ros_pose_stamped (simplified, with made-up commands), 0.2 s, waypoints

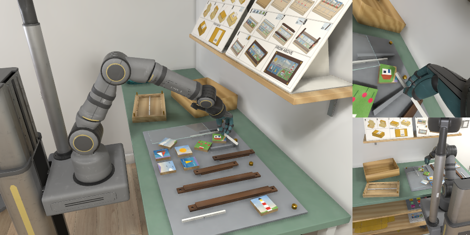R 573 13 80, 2 -2 -100, 91 41 1, 1, tips 13 33 104, 18 48 104, 3 45 105. Base. Camera 184 -862 631, 19 87 -45, 97 -23 -3
pose: {position: {x: 0.5725, y: 0.0127, z: 0.0802}, orientation: {x: 0.541, y: 0.841, z: -0.001, w: 0.014}}
gripper: {position: 0.0011}
thumb: {thumb_x: 0.0133, thumb_y: 0.0326, thumb_z: 0.1039}
index: {index_x: 0.0177, index_y: 0.0480, index_z: 0.1044}
middle: {middle_x: 0.0032, middle_y: 0.0446, middle_z: 0.1051}
base: {forward: 0.0000, left: 0.0000, turn_left: 0.000}

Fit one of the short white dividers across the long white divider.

pose: {position: {x: 0.5309, y: 0.1007, z: 0.0801}, orientation: {x: 0.454, y: 0.891, z: 0.001, w: 0.018}}
gripper: {position: 0.0000}
thumb: {thumb_x: 0.0131, thumb_y: 0.0380, thumb_z: 0.1021}
index: {index_x: 0.0176, index_y: 0.0459, index_z: 0.1042}
middle: {middle_x: 0.0036, middle_y: 0.0414, middle_z: 0.1037}
base: {forward: 0.0000, left: -0.0001, turn_left: 0.000}
